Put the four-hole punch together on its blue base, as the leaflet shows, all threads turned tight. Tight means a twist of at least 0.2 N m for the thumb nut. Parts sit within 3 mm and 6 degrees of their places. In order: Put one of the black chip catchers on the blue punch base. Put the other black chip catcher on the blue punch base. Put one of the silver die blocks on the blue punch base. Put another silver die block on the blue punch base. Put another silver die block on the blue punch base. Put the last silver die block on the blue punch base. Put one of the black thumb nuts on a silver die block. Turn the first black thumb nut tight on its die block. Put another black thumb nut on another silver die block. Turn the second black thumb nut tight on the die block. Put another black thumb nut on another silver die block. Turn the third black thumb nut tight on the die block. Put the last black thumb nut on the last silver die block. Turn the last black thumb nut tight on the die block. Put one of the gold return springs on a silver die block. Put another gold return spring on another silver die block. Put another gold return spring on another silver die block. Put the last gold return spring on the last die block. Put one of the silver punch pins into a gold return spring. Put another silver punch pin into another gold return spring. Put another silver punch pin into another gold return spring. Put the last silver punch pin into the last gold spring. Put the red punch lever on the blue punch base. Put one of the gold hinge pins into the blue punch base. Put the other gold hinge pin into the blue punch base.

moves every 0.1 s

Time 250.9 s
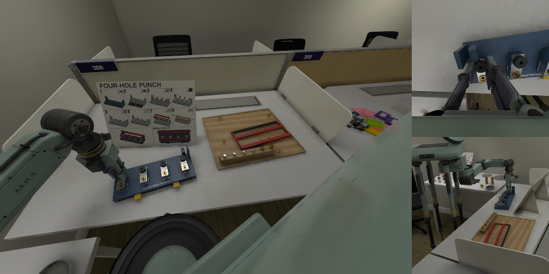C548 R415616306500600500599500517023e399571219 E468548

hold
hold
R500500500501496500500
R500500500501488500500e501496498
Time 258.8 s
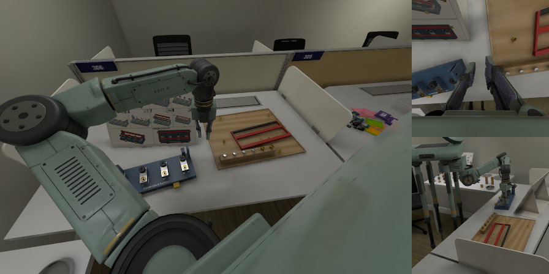C548 R497604346499600500600501502020e422545296 E468548

R548513524e536504539
R544517522e535507535
R536524518e528512528
R527528514e521513521
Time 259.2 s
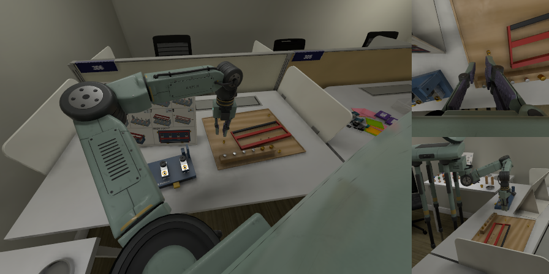C548 R516611354499600500600501502020e437548311 E468548

R515526508e510513512
R505519504e503509505
R500511501
R499505500500500499500
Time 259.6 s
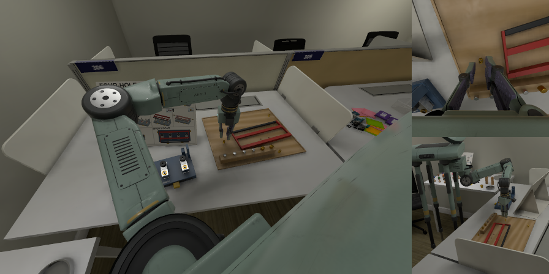C548 R520619356499600500600501502020e440552314 E468548

hold
hold
hold
R500511500
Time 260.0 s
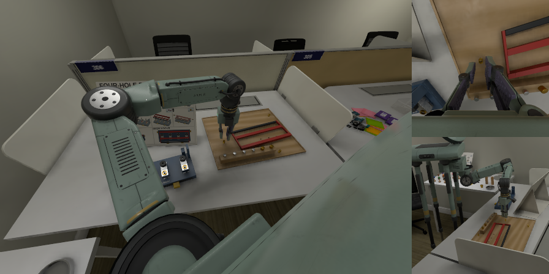C548 R520619356500600500600500502020e440552314 E468548

R500522500
R500523499500501500500
R500516500e500506502
R500508500e501500501
